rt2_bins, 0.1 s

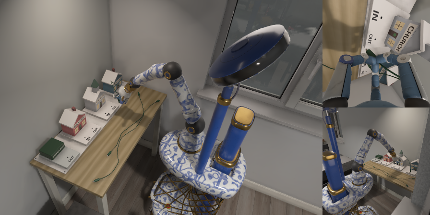R 635 -68 140, 56 -5 -83, 81 -17 56, 1, tips 0 -8 131, 8 2 134, -8 2 134. Base. Camera -134 962 1277, 29 -67 -68, -88 -47 9

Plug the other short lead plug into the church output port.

0 131 127 127 125 120 132 255 128 128 128 128 128 128 128 128 128 128 128 128
